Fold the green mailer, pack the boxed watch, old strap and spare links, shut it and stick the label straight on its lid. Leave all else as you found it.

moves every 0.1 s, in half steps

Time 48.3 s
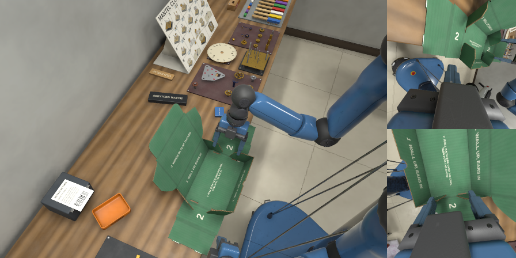C554 R536728391487597478407495537081e617701393 L528735310501570571529431567000e603702293

L481588456513502489500
L479592478509510484500
L479588502507518480500
L469554518504516483500
L460514524499508492500
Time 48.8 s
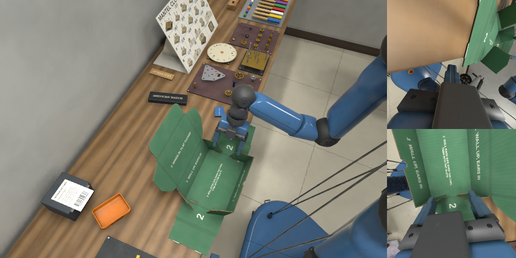C554 R536728391487597478407495537081e617701393 L524755305516561578525421557000e585702287

L469478518497500499500
L482452509498494505500
L490442508499488509500
L490440512501486508500
L488442519502490506500
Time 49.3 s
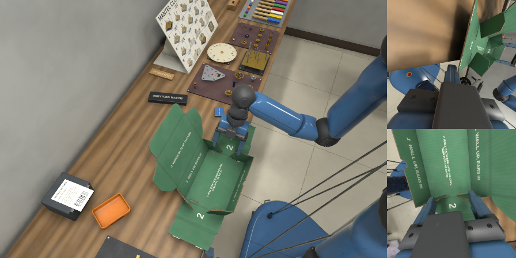C554 R536728391486597478407495537081e617701393 L519743309509562578525423558000e588702288

L485444527504492505500
L483446534506494504500
R500534504500502494487 L485450538504494505500
L486452542501490508500
R500534504500500494473 L488456541501490508500
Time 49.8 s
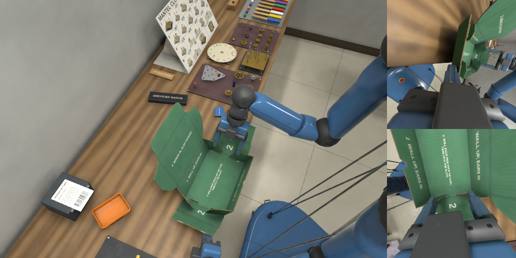C554 R536728392486597479407495537078e617701393 L516729316501560580525422558000e593702290

R499532503498504494500 L491474527500494506500
R498526501499506496491 L494494513501496504540
R500528500 L485500512501494504540
R500526500500502496495 L476498520498492507540
R503530501498502494500 L473496525497490510540
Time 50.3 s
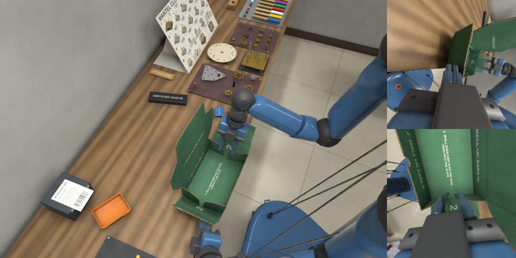C554 R536731391487597479408496539036e618702392 L513724321492560580526424560005e595702290

R503528501497502493500 L473496525498490511540
R503528503 L471496526498490511534
R501530504 L473496523499490509500
L482498515500494504500
hold
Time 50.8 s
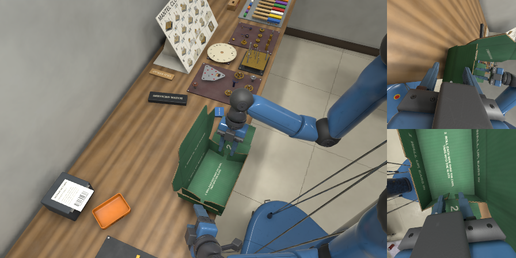C554 R536732391488597478408498540034e617701393 L507723327480560577527428563060e597702290

hold
hold
R504528505500500496500
hold
L496502506
L497502508
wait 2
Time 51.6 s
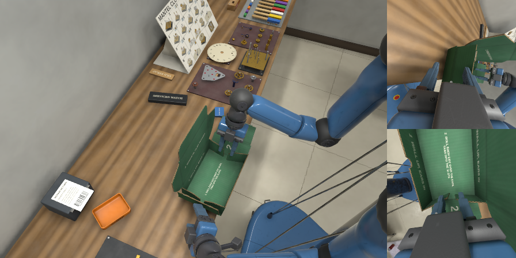C554 R536732391488597477408498540034e617701393 L507723328479560577528428563060e597702290

hold
L488500530498498505515
L480496555496496512500
L479494564494496513500
L481496563496496512500
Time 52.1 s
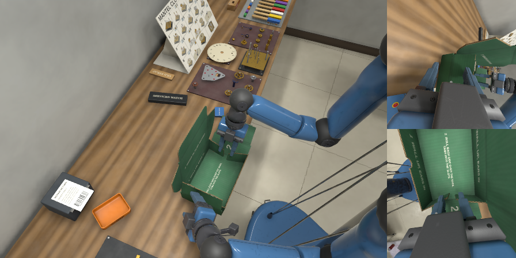C554 R536732391488597477408498540034e617701393 L503721338473560575532432566070e597702289

L492504559495494510500
L507514551495494510500
L512520543495494510500
L510526537495494508487
L507530534492494512500
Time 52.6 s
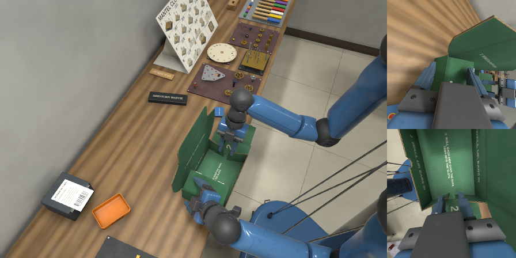C554 R536732391488597477408498540034e617701393 L505726350462560570534439571074e602702287

L504532533486496514483
L501530525478498515500
L498528518470498516500
L498530516467500515500
L496528517468502512494
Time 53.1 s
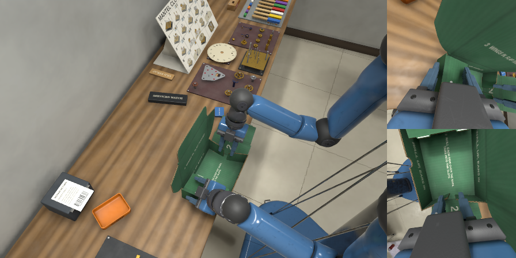C554 R537732391488597478408498540035e617701393 L506732354451569553541464584053e604701283

L496524512470502511500
L497518508472500511500
L496516506474500510500
L494514502474500510490
L494518496476500509500
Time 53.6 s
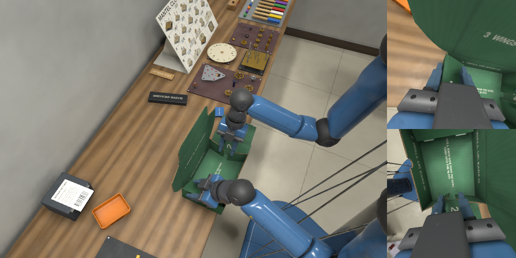C554 R536732391488597477408498540034e617701393 L505735354442574535543492590043e600702283

L494522496481502507490
L493528494489500504490
L493528492496500500495
hold
R502526506 L495510498497498499500
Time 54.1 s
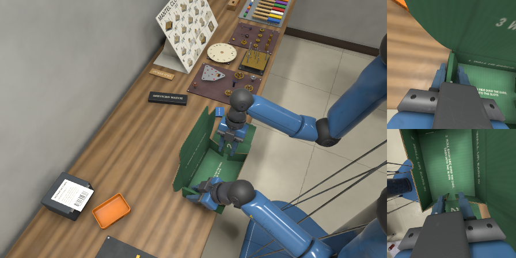C554 R537732391489597477408498540035e618701393 L505739352440574530544499590030e600702283

hold
hold
L498516507492502486503
L501524513488502475471
L501524508485502472500
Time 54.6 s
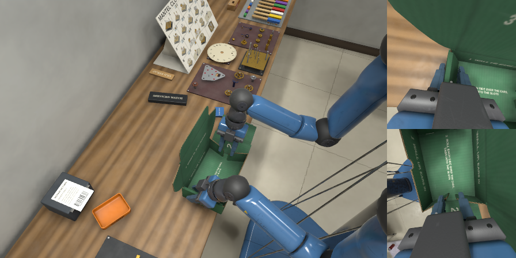C554 R537732391489597477408499540035e617701393 L505742353449582526544500590033e596702286

L503520503485500472500
L502512499491500482500
L499506496
L497504493
L496502495
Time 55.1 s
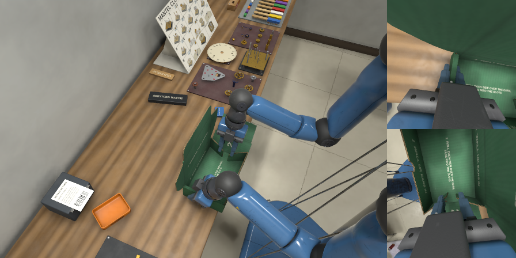C554 R536732391489597477408499540035e617701393 L505743352457588522544499590013e592702290

hold
L497502497499502498500
L491502499505502509500
L488504502510502522500
L484504504517502532500
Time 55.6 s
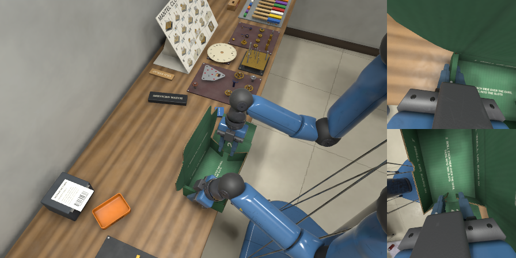C554 R536732391488597477408498540035e618701393 L505743352452585523544500590014e594702288

L484508504517502532500
L488518502512502521500
L492528501506502510500
L494534500
L494536502504502505510
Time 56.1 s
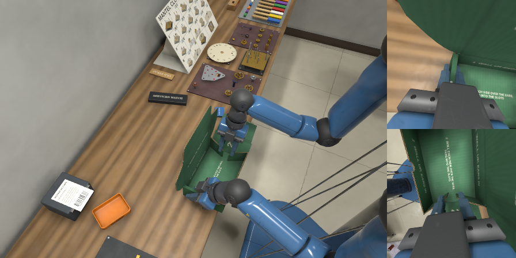C554 R537732391488597477408498540035e617701393 L503742353442576529544500590013e598702285

R501524504 L494536502504502505504
hold
hold
L496532500501502504517
L495520498501502502500
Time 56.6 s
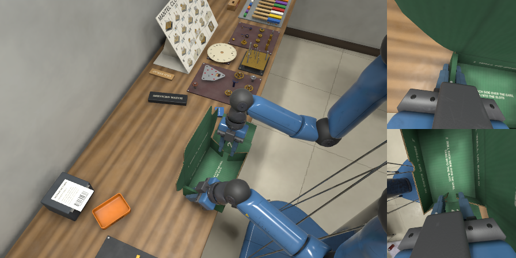C554 R537733391488597477408498540035e617701393 L504743353443577528544500590018e598702285

L495508498500502500500
L493496498500500500500
L493486498500502500500
L496486500500502500500
hold
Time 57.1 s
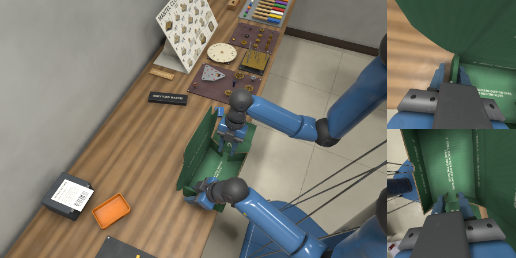C554 R536733391489597477408499540035e618701393 L503741352446579527545500589034e597702286

hold
hold
L496506506496500491500
L493510509490500480500
L492510512486500475500
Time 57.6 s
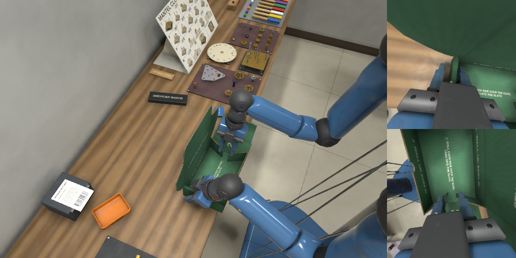C554 R536733391489597477408499540035e618701393 L503742353453585524545500589034e593702289

L494510511486500475500
L495510510488500475500
L495510510489500476500
L496506506492500486500
hold
